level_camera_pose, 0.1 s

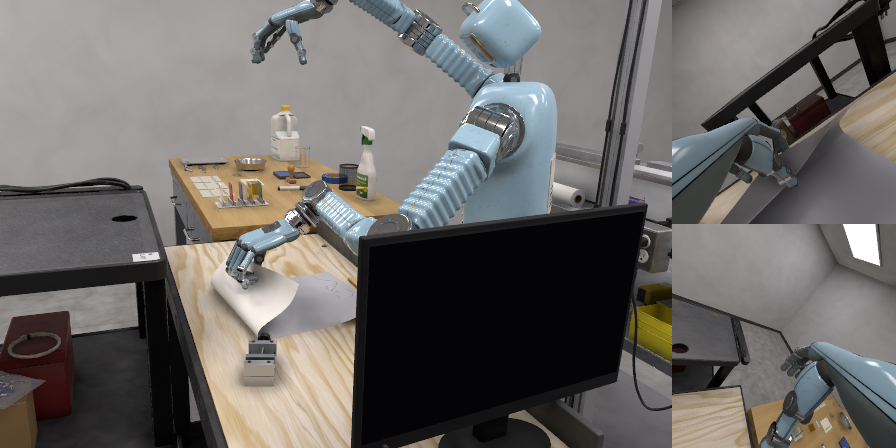R -143 9 1546, 0 100 0, -91 0 41, 108, tips 16 23 126, 25 155 127, 7 155 127, -11 156 122, -28 156 103. L -189 490 1254, -5 100 6, 93 2 36, 0, tips 19 -70 129, 23 -83 115, 6 -80 114, -11 -78 110, -50 -108 107. Camera 562, 1 27 96, 100 -3 0
R464502636500600500409500541108t500500500i500500500m500500500r500500500l500500500 L453622563495600506593502536000t500500500i500500500m500500500r500500500l500500500

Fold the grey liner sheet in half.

L462623567500600507594498535000t501491498i498504499r500499500l497502500
